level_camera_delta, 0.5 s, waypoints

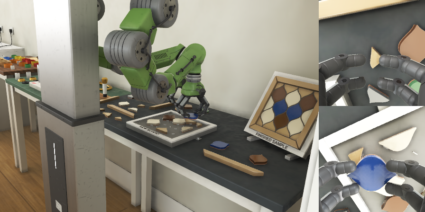R 146 401 1202, 1 100 1, -93 1 -37, 38, tips 19 -28 131, 18 27 131, -18 26 131, -18 -27 131. L 105 427 1462, 0 100 0, 86 0 51, 16, tips 18 17 131, 18 -16 130, -18 -16 130, -18 16 130. Base. Camera 463, 1 29 96, 100 -3 0

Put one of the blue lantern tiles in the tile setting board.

R442506481499461501485t500505498i500491496m500491496r500511496 L499499500500500500499t500500500i500499500m500500500r500500500 B500500500
